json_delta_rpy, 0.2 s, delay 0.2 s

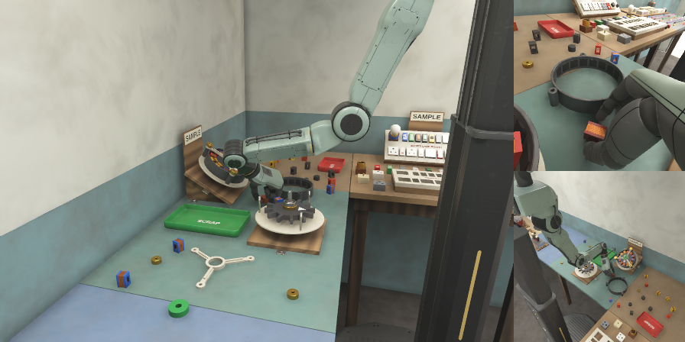R 492 -106 25, 21 -40 -89, -88 -47 0, 23, tips 19 27 148, 20 86 150, 8 52 89, -13 48 80. Base. Camera 204 1029 512, 26 -91 -32, -96 -27 0

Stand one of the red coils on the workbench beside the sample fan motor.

{"arm": {"position": {"x": 0.7, "y": -0.1, "z": -0.3}}}
